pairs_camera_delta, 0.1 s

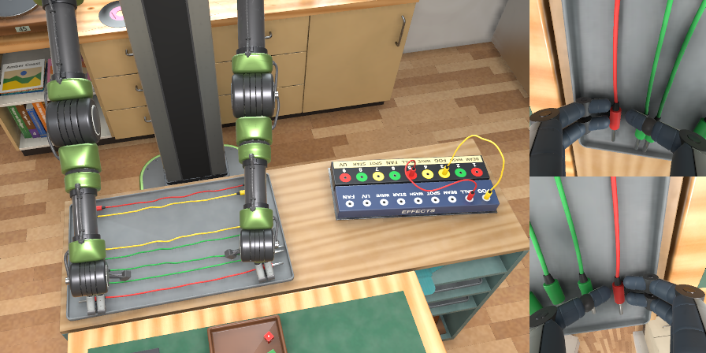R -425 312 1335, -15 66 74, 20 75 -63, 16, tips 0 -17 129, 12 15 130, -12 17 131. L -1 239 1388, 14 62 77, -20 -75 63, 17, tips 0 18 129, 12 -17 130, -12 -16 130. Base. Camera 1269, 0 -59 -81

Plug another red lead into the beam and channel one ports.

R: position x=-1 y=+0 z=+4 rotation rx=+0.6 ry=-0.1 rz=+0.1 grip=+5 thumb thumb_x=+0 thumb_y=-5 thumb_z=+2 index index_x=+0 index_y=+2 index_z=+1 middle middle_x=+0 middle_y=+0 middle_z=+0 | L: position x=+1 y=+0 z=+2 rotation rx=+0.5 ry=+0.1 rz=+0.0 grip=+2 thumb thumb_x=+0 thumb_y=+2 thumb_z=+2 index index_x=+0 index_y=+0 index_z=+0 | base forward=+0 left=+0 turn_left=+0.0
